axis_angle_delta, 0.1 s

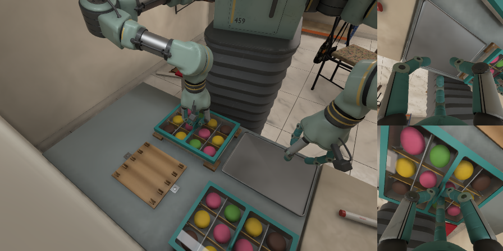R 386 -84 61, 0 3 -100, -23 -97 -3, 0, tips 0 -10 146, 6 4 146, -5 4 146. L 435 224 119, -3 -13 -99, 74 -67 7, 45, tips 0 30 147, 26 -15 146, -27 -15 147. Base. Camera 801 77 553, -60 -28 -75, -40 92 -2

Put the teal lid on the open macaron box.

right position: 0.0 0.0 -0.5; gripper: 0.4; thumb: 0.0 1.4 -0.8; index: -1.6 -1.1 -1.2; middle: 1.6 -1.1 -1.2
left gripper: 4.5; thumb: 0.0 0.0 0.0; index: 0.0 -0.1 0.0; middle: 0.0 0.0 0.0
base: 0.0 0.0 0.0
